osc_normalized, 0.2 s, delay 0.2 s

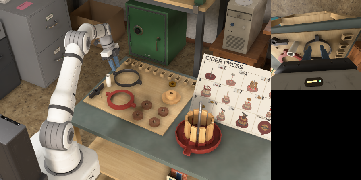R 710 170 72, 0 -25 -97, 100 0 0, 30. Base. Camera -603 -826 1303, 63 42 -65, 52 -85 -5

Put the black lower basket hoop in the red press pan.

[0.002, 0.006, -0.020, 0.002, -0.002, -0.009, 0.46, 0.000, 0.000, 0.000]
